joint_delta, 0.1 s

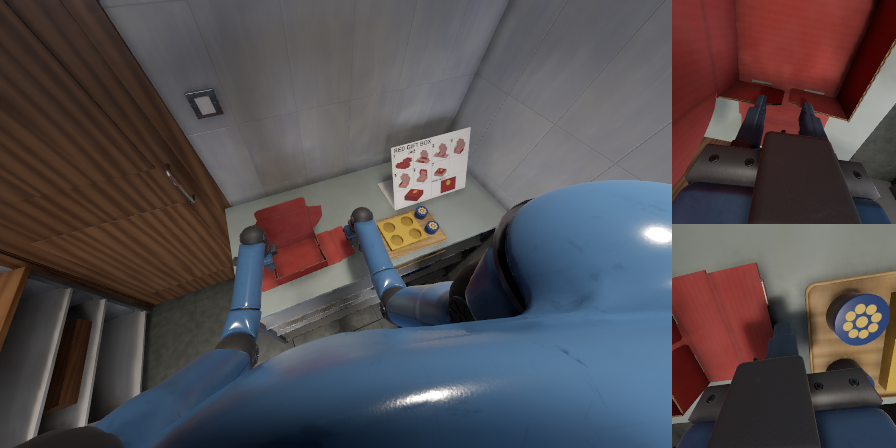R joints 7 7 81 2 -76 -9, 520 -266 33, 22 0 -98, 2 -100 0, 0. L joints -16 14 80 -1 -90 -73, 516 95 69, 8 0 -100, -100 -1 -8, 44. Torso joints 785. Base. Camera 86 -25 898, 51 -19 -84, -35 -94 0

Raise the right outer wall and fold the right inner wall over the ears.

R499509485499503501500 L498499467491551507498 T499 B500500500
